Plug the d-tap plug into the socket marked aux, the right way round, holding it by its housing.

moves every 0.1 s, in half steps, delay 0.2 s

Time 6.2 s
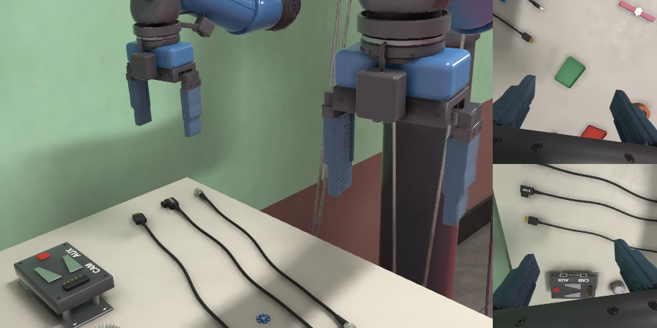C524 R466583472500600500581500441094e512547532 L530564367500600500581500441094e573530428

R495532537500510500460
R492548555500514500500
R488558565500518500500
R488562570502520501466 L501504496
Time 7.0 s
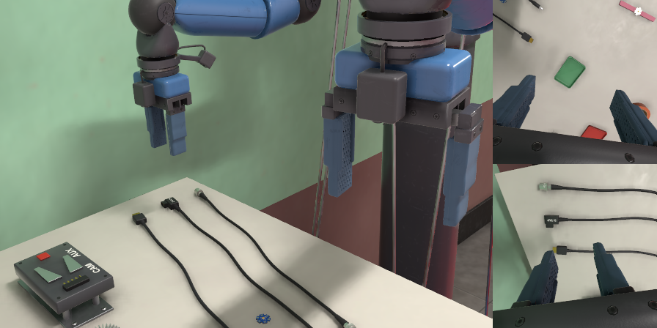C524 R462600493500600500569500427046e523547543 L530564367500600500581500441094e573530428

R495578537502518501500
R499576514502514501500
R499558502502510501500
R498536496500506500500
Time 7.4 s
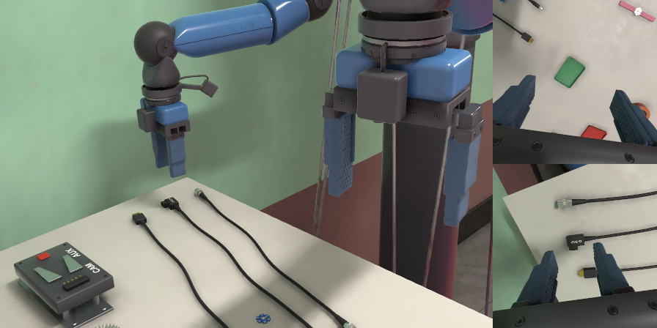C524 R460618506500600500556500417046e528546545 L530564367500600500581500441094e573530428

R498516496500504500500
hold
R503502497
hold
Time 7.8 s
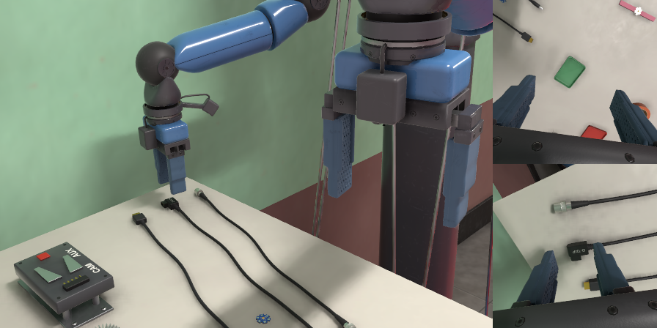C524 R460624507500600500552500415046e527546544 L530564367500600500581500441094e573530428

R501502496
hold
R499502494
R499504492
hold
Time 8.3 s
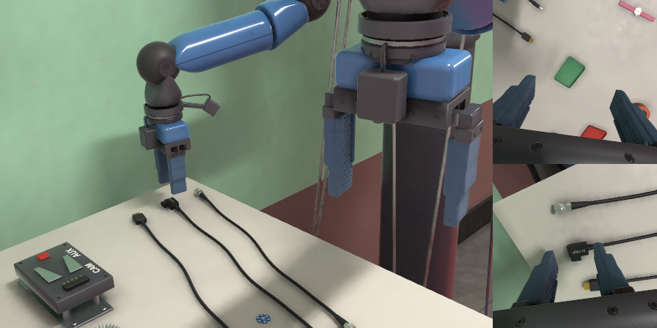C524 R460624507500600500552500415046e527546544 L530564367500600500581500441094e573530428

hold
hold
R506508499
R512516502
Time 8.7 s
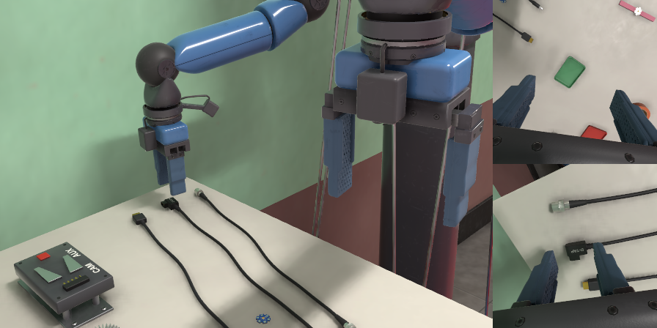C524 R460624506500600500552500415046e527547544 L530564367500600500581500441094e573530428

R517528504
R517534504499500502500
R512532502
R504526498
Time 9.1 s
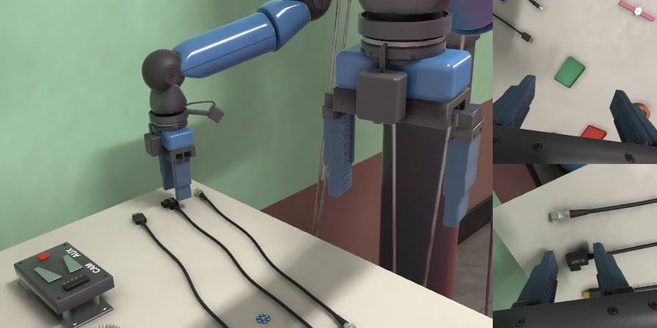C524 R462629507500600500552500415046e528546544 L530564367500600500581500441094e573530428

R499516494
R499508494
hold
hold
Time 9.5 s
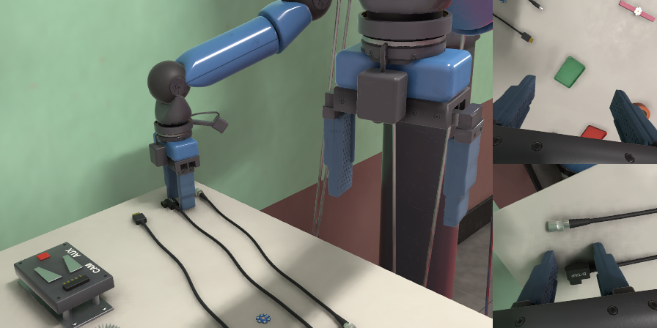C524 R463633507500600500552500415046e528546544 L530564367500600500581500441094e573530428

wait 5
R501502498500500500460
R501502498500500500460
R501502496501500498460
hold
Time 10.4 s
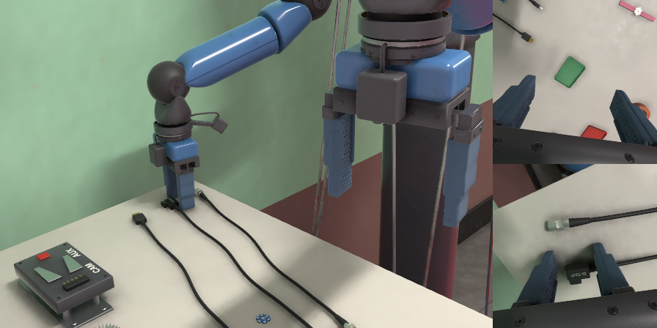C524 R463633508500600499552500415046e528546544 L530564367500600500581500441094e573530428

hold
R500502497500500500470
hold
hold
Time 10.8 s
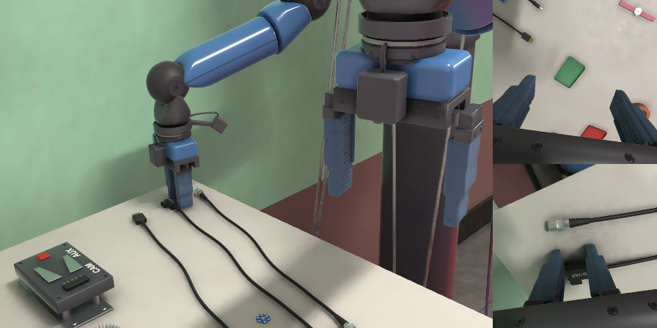C524 R463633507500600500552500415030e528546544 L530564367500600500581500441094e573530428

R502496494
R501484493
R497466482502498501500
R491446467500496500500
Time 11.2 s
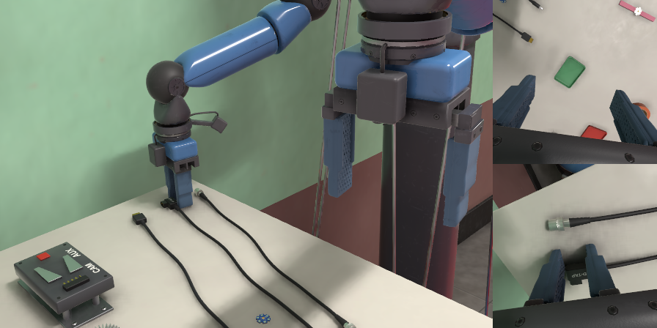C524 R463633507500600500552500415029e528546544 L530564367500600500581500441094e573530428

R485436449500494500500
R477438433501492498500
R473448419501490498500
R469462408501488498500
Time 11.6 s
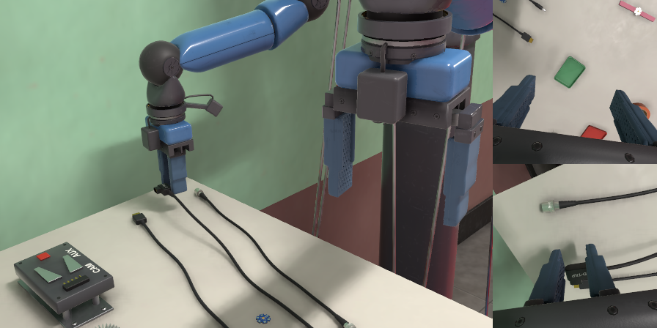C524 R461621501499600500554500416029e526547544 L530564367500600500581500441094e573530428

R469484405501488498500
R467506404498488499500
R468532412498490499500
R470556422500490500500
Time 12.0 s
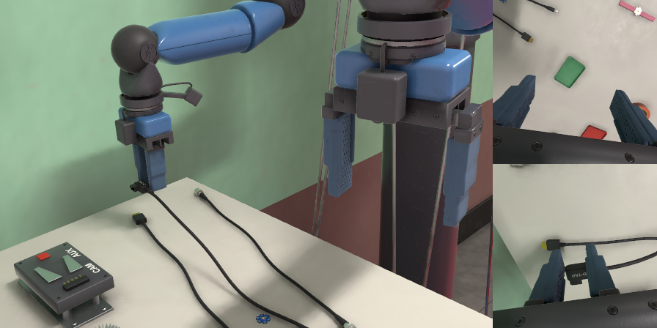C524 R455613485500600501560501420029e513548534 L530564367500600500581500441094e573530428

R469560434499492502500
R463546444497496500500
R463530457
R471518469500498500500
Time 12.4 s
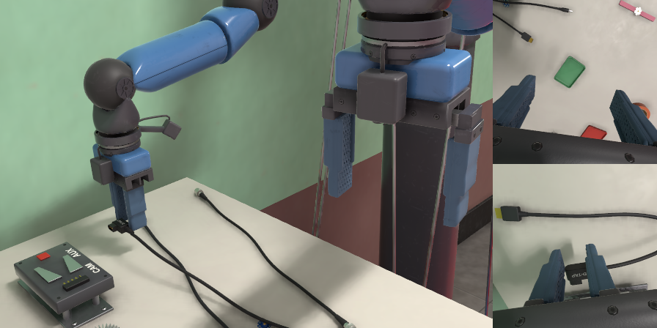C524 R447622465500600501567500426029e500545520 L530564367500600500581500441094e573530428

R484510482
R493504492
hold
hold
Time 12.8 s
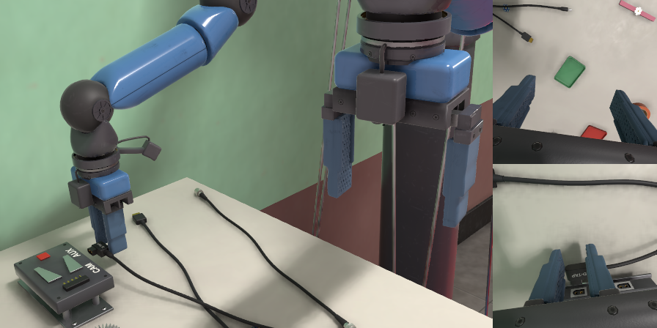C524 R441626458501600501568500427029e492541511 L530564367500600500581500441094e573530428

hold
hold
hold
R500504497
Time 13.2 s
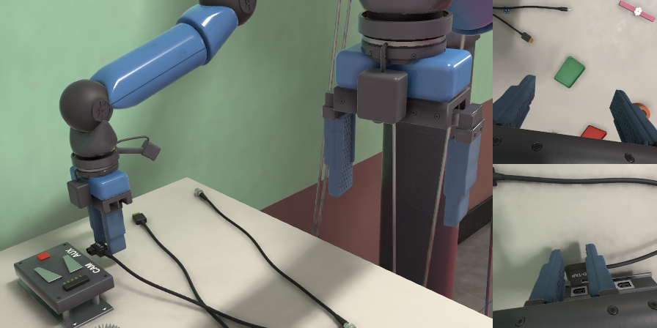C524 R441626458501600500568500427029e492541511 L530564367500600500581500441094e573530428

hold
R500504497
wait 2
R498502493
R493502489
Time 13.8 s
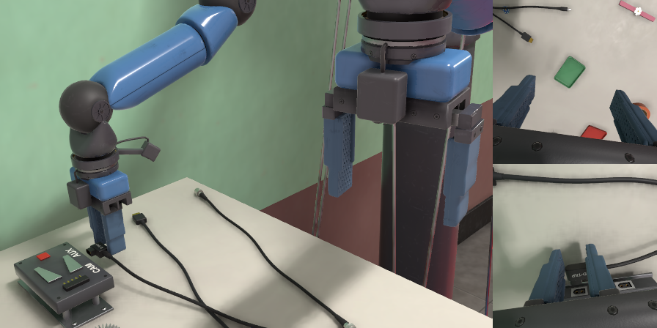C524 R441627458501600500568500427029e492541511 L530564367500600500581500441094e573530428

R492502488500498500500
R492502488
hold
hold
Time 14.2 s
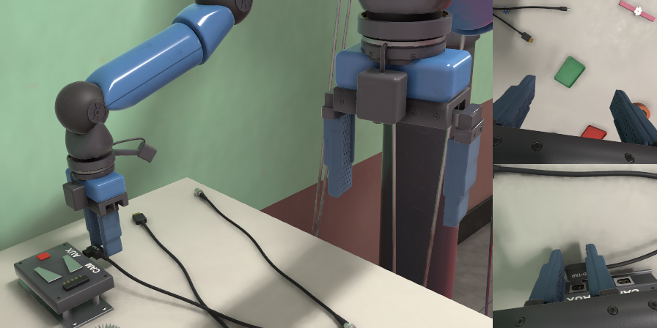C524 R439626457501600500569500427029e491540510 L530564367500600500581500441094e573530428

hold
hold
R499504494499500502500
R496502492
R495502491
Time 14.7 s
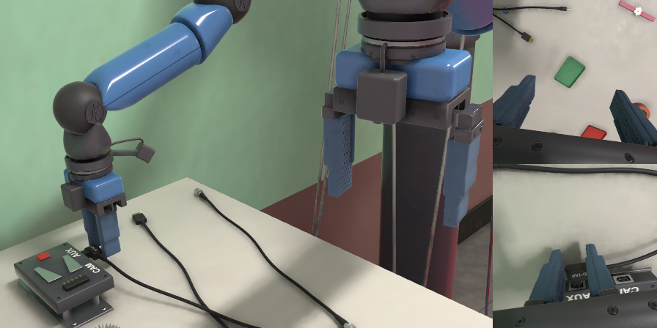C524 R439626457501600500569500427029e490540509 L530564367500600500581500441094e573530428

R495502491
R493502489
R489502486
R485502483498500499500
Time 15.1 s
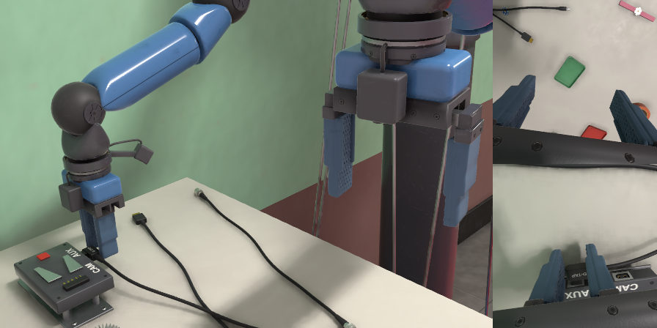C524 R438626456500600500569500427029e489539508 L530564367500600500581500441094e573530428

R482502481
R482502481
R481502479
hold
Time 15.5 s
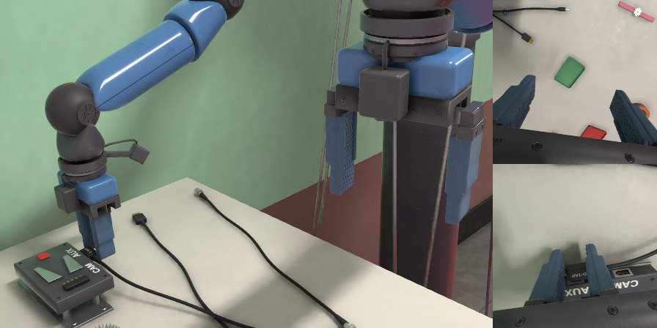C524 R437626455502600500568499427029e487538506 L531564368500600500581500441094e573530428

hold
hold
R490502487497500503500
R493502492
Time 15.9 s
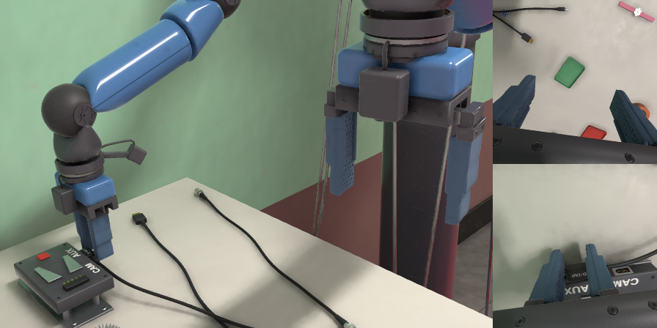C524 R437626454502600501568499427029e486537505 L531564367500600500581500441094e573530428

R498502496499500502500
R503502500502500501500
hold
hold
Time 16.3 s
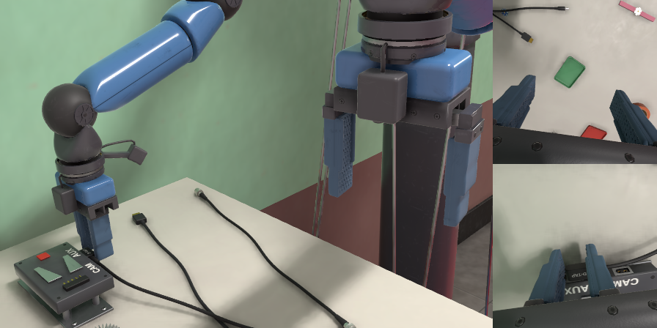C524 R437626454502600500568499427029e487538506 L530564367500600500581500441094e573530428

hold
R503502500501500498521
hold
R503504500500500500500
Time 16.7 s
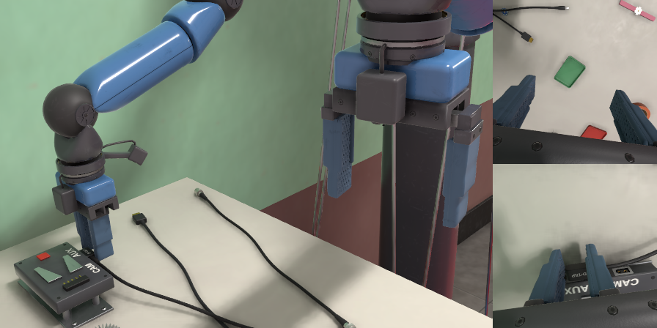C524 R437626454501600501568500427029e487538506 L530564367500600500581500441094e573530428

hold
R501502498
hold
R503500500
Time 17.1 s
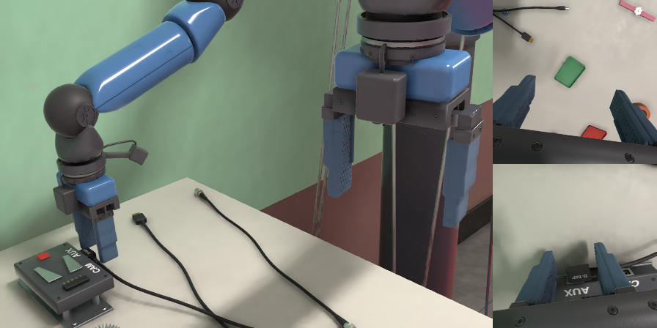C524 R437626455502600501568499427050e487538506 L530564367500600500581500441094e573530428

R509496505
R517482511
R523462516
R525446517
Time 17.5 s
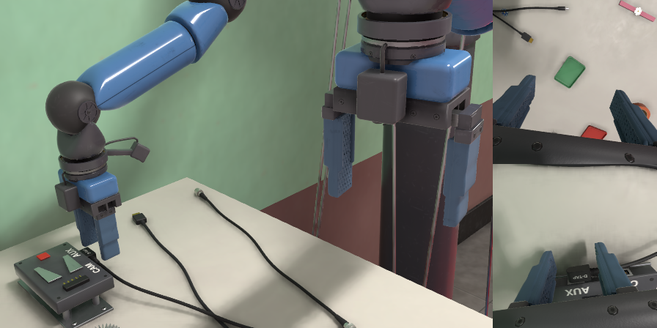C524 R438626455502600501568499427050e489539508 L530564367500600500581500441094e573530428

R523440519
R518450512
R512468507
R506484502
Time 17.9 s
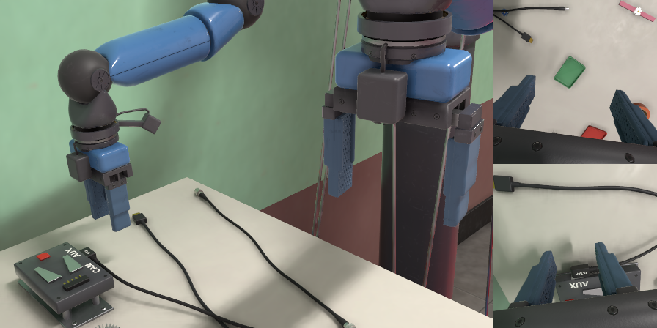C524 R442616459501600501568499427050e496543515 L530564367500600500581500441094e573530428

hold
hold
R501502496
hold
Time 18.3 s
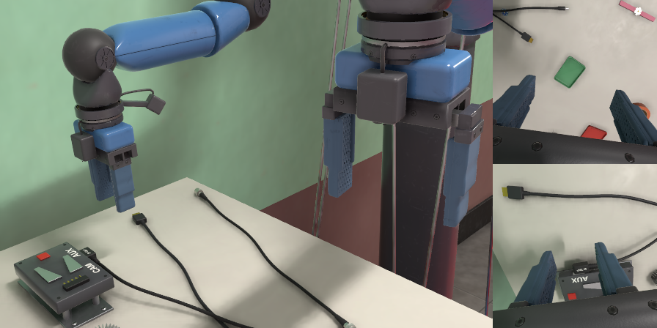C524 R445609461502600501568499427050e498544518 L530564367500600500581500441094e573530428

hold
hold
hold
hold
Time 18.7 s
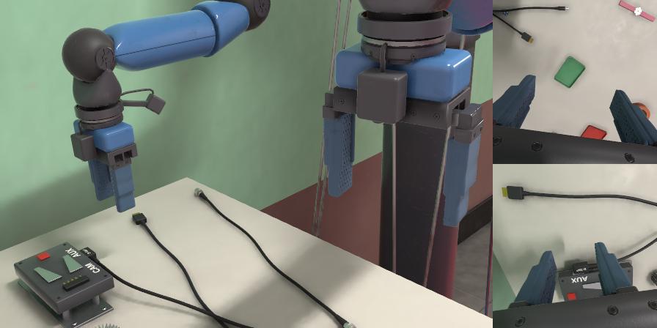C524 R445609461502600501568499427050e498544517 L530564367500600500581500441094e573530428

hold
hold
hold
hold
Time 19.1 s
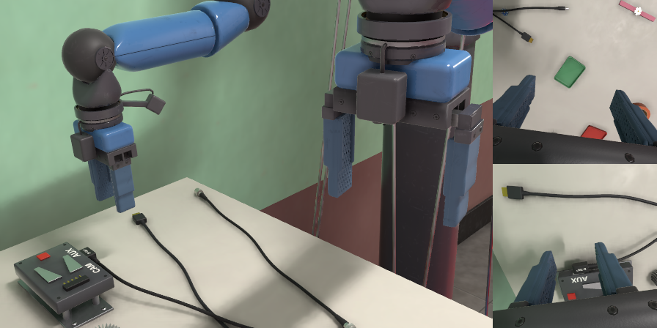C524 R445609461502600501568499427050e498544517 L530564367500600500581500441094e573530428

hold
hold
hold
hold
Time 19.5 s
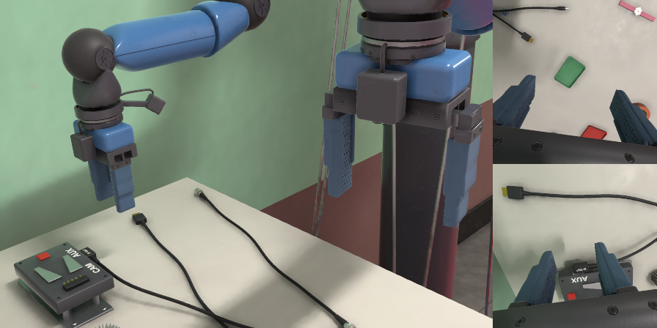C524 R445609461502600501568499427050e498544517 L530564367500600500581500441094e573530428

done
